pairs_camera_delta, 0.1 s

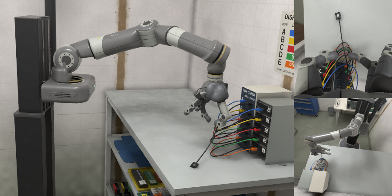R 257 97 1446, 1 94 35, -56 -28 78, 26, tips 0 -26 158, 30 123 159, 0 23 160, -30 125 157. Base. Camera 613, 5 -97 -26

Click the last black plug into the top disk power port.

position x=-17 y=+37 z=-6 rotation rx=-6.2 ry=-8.6 rz=+7.9 grip=-1 thumb thumb_x=+0 thumb_y=+0 thumb_z=+0 index index_x=+0 index_y=+3 index_z=-3 middle middle_x=+0 middle_y=+0 middle_z=+0 ring ring_x=+0 ring_y=+0 ring_z=+0
